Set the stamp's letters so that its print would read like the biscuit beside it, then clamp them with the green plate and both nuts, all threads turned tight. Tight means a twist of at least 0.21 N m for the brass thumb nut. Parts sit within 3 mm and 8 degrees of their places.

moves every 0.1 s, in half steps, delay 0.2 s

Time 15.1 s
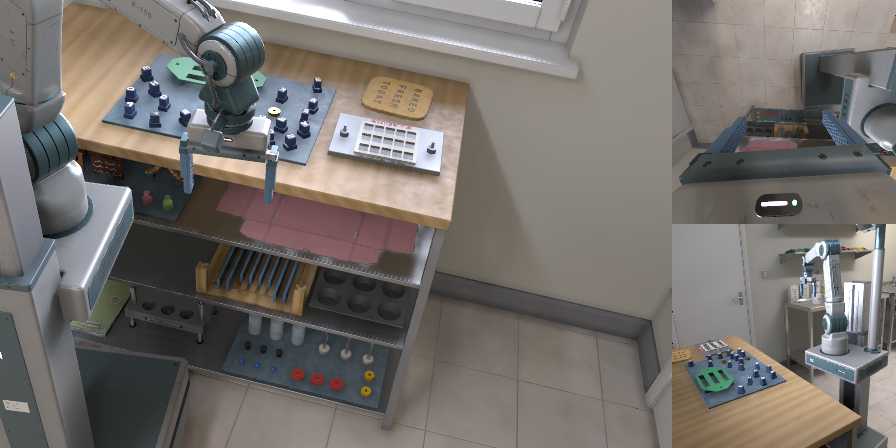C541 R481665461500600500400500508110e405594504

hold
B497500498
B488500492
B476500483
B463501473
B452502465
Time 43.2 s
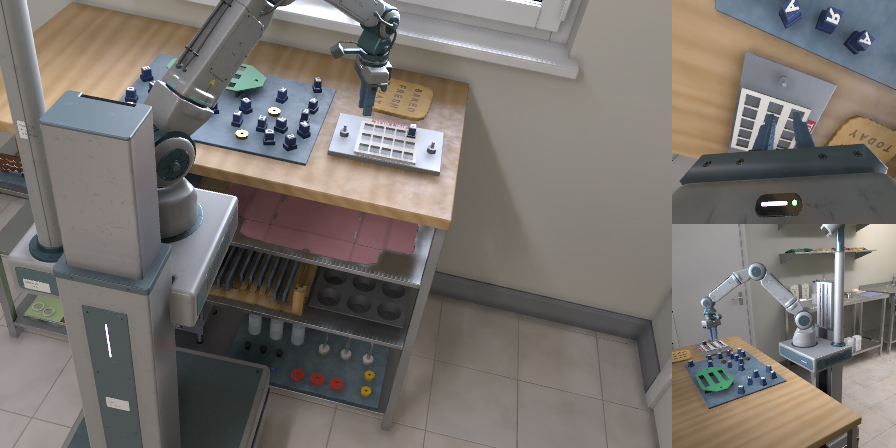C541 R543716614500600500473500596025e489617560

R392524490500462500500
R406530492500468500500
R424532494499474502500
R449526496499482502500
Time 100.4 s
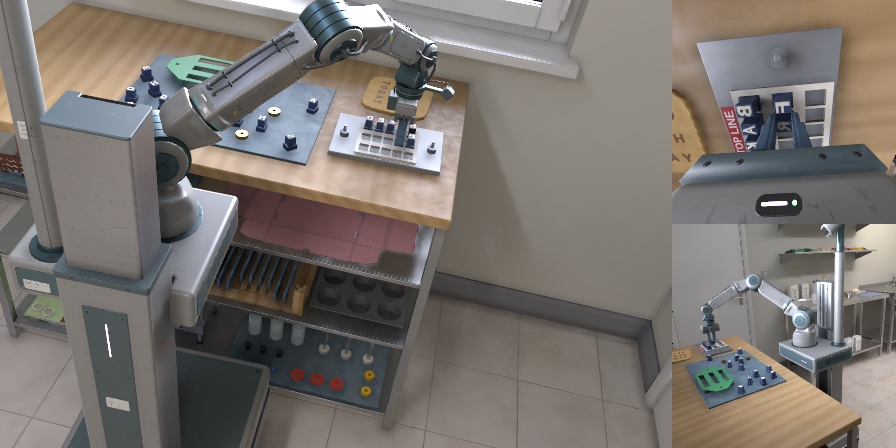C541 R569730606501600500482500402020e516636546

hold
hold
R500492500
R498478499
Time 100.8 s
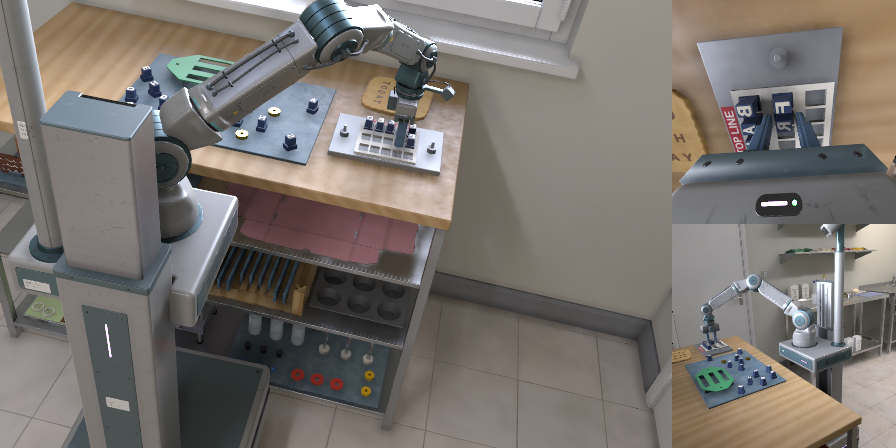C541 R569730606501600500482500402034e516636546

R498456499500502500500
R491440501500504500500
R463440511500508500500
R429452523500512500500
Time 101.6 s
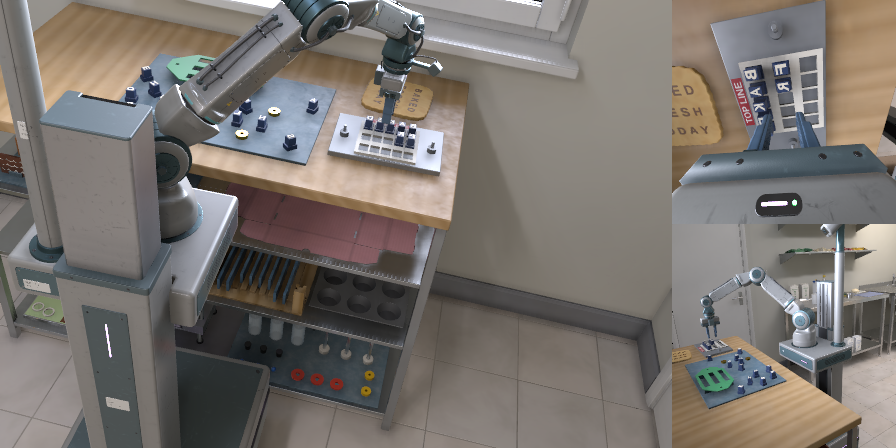C541 R559717609501600501476501403034e507624545

R390500535500514500500
R390500535500514500500
R390500534500514500500
R391500536499516502500
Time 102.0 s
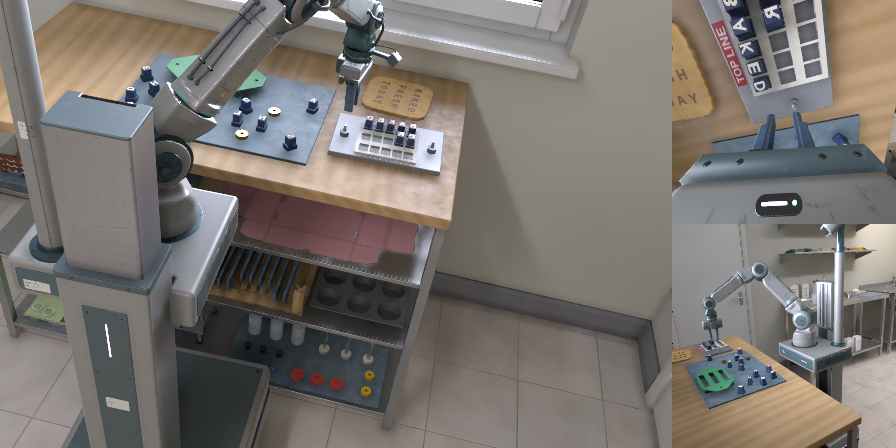C541 R535716618501600500465501406025e497617548

R391500536499516502500
R392498534500514500500
R392500534500514500500
R390498535500514500500
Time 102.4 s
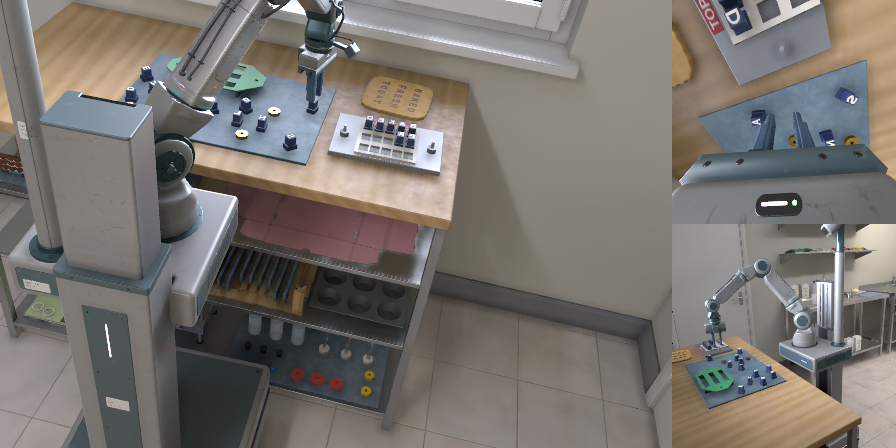C541 R512716625500600500455500411025e487613553

R391500536499514502500
R391500536499514502500
R391500536500514500500
R391500536500514500500
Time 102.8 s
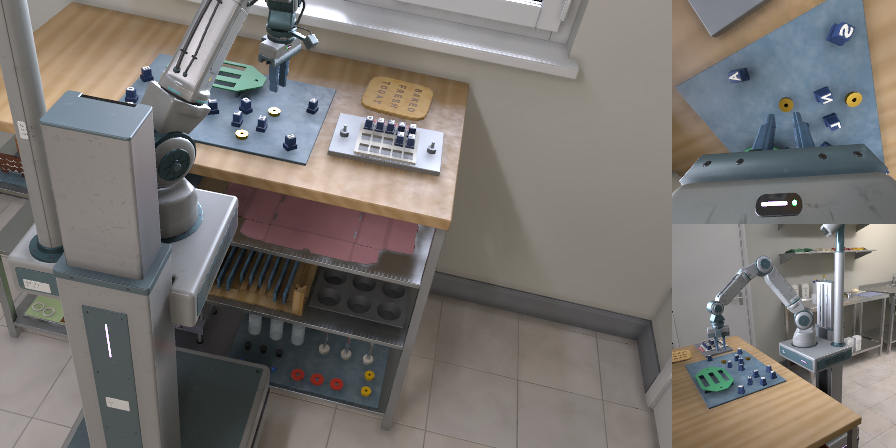C541 R490716632501600500446500416025e478610559

R391500536500514500500
R392500534500516500500e464506532
R392500534500516500500
R391500536502514501500
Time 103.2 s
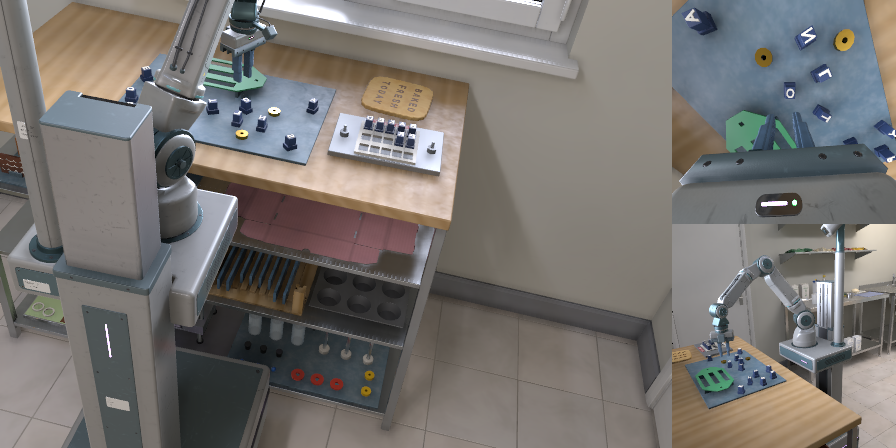C541 R470716638500600500439500421025e469611565

R391500536502514501500
R391500536500514500500
R391502536500514500500
R391510536499514502500
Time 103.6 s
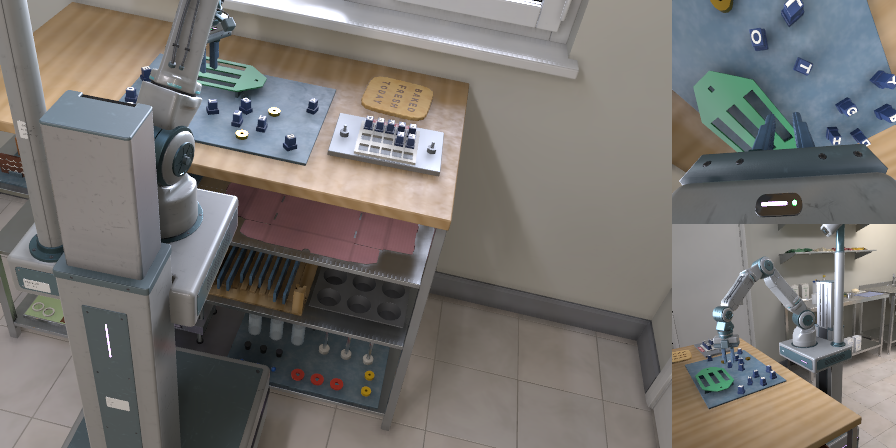C541 R445716646501600500430500429025e461613572

R394518535501514503500
R401526533500514500500
R414530526500512500500
R430530521500510500500
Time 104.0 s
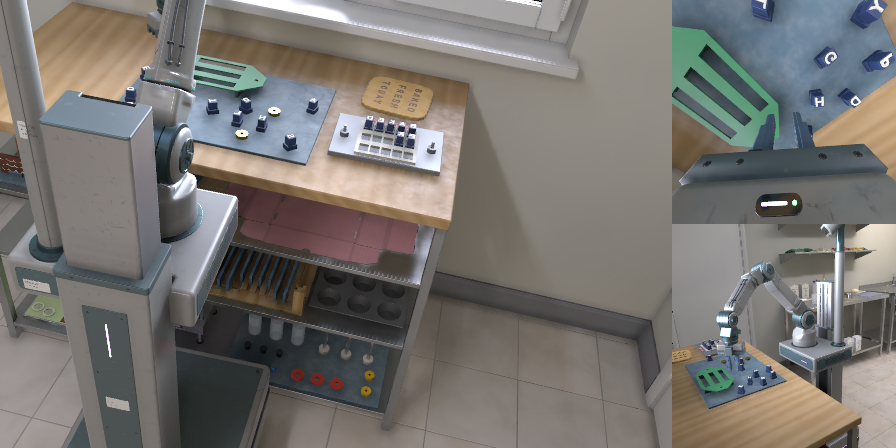C541 R423718654500600500423500436025e450618581

R455524515502508501500
R473516510
R488508504
hold
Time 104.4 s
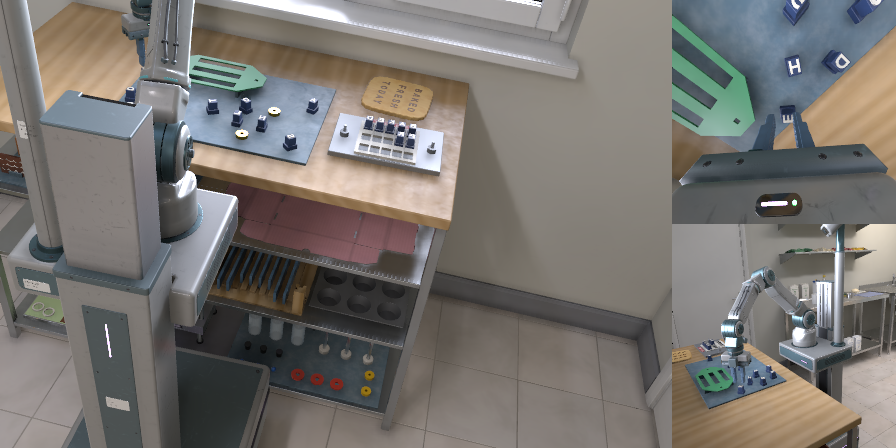C541 R409724658500600499418500442025e442624588

hold
hold
R500508500
R500516500
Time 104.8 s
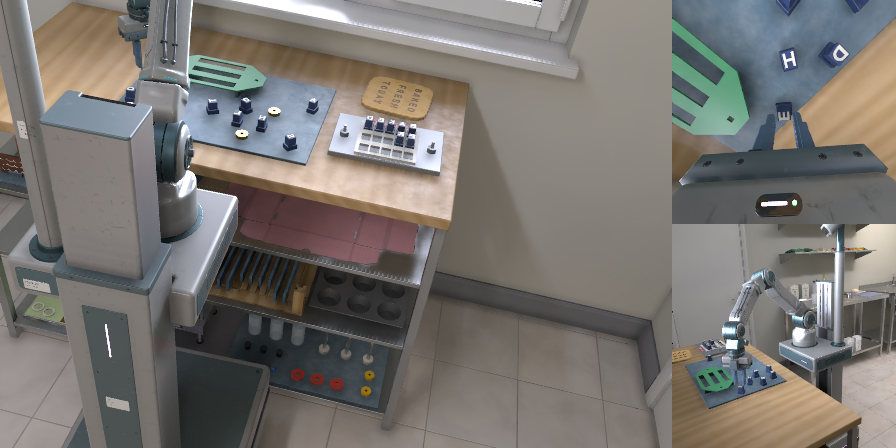C541 R407725659500600500418500443025e441625589

R501526498
R503530499
R501528498
R500522500
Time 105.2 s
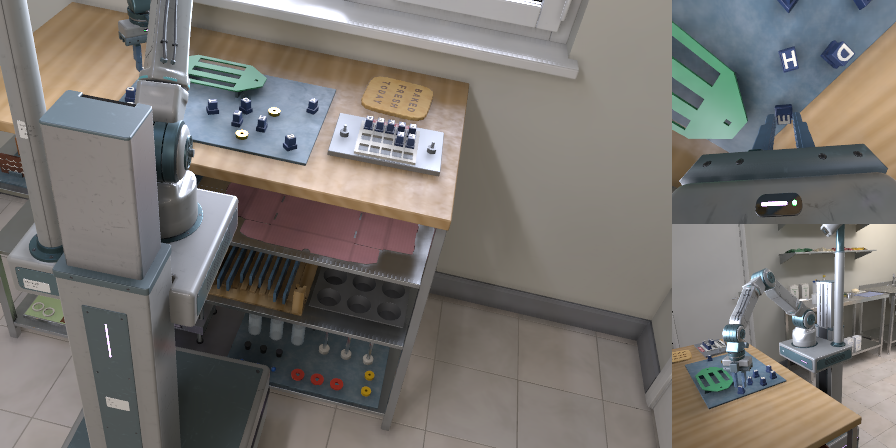C541 R407728659500600500418500442025e441626590

R500512500
hold
R500502500
R500502500500500500475
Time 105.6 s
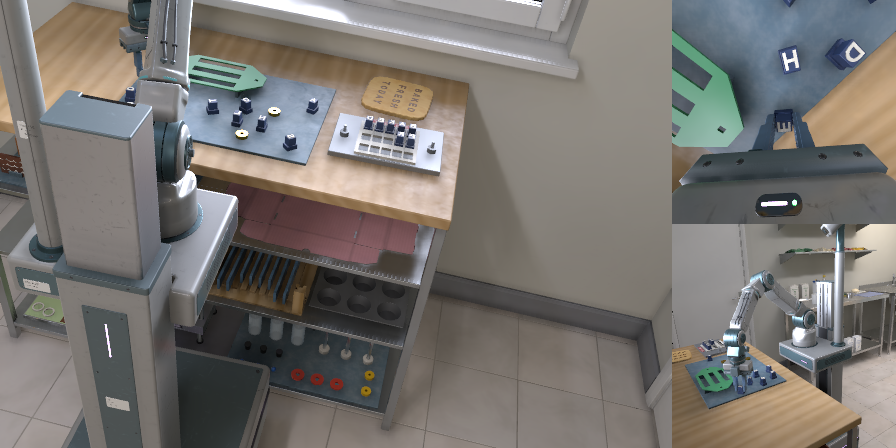C541 R407733659500600500418500442025e440628591

hold
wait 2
R500496500
R500488500
R500468500
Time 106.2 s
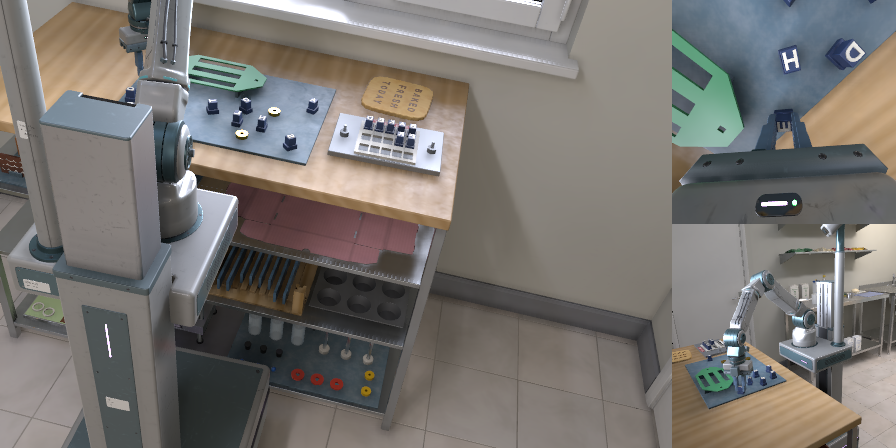C541 R407732659500600500418500442020e440628591

R501444498
R512430496500508500500
R530428491499524502500
R554444482497536501500
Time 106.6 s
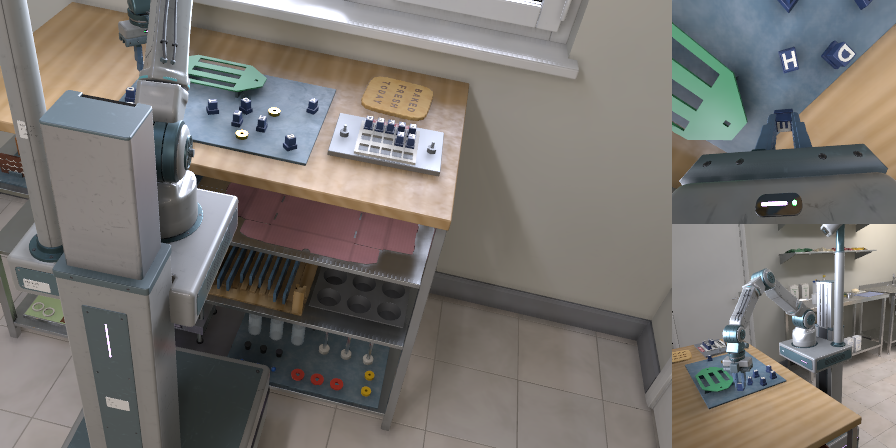C541 R407727659500600500418500442020e441625589

R576470474497538501500e537466464
R590492470497538501500
R594500470497540501500
R595500468497540501500
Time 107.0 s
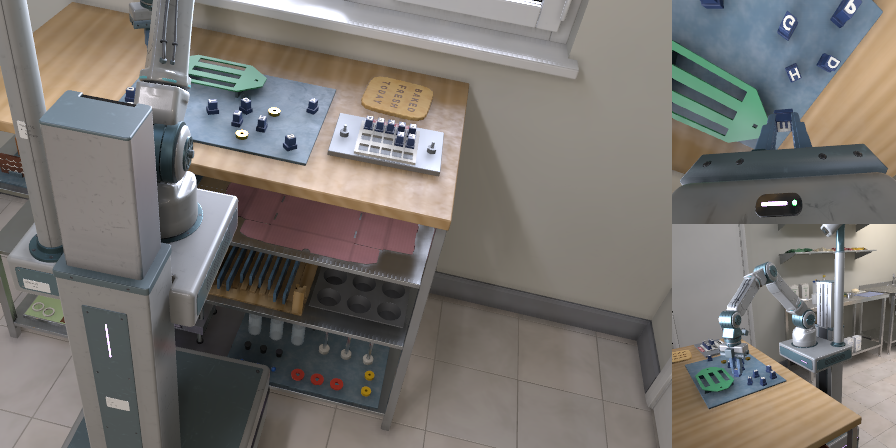C541 R417715655499600499408499460020e445618582

R592498469497540501500
R594498470497540501500
R594500470497540501500
R592500469498538499500
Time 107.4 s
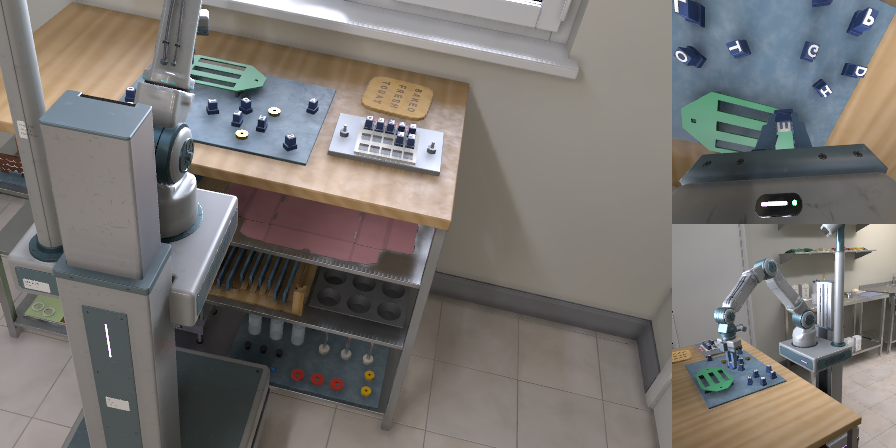C541 R436715649497600499401497488020e452613575

R593500467498540499500
R592500469497540501500
R594500470497540501500
R594500470496538501500
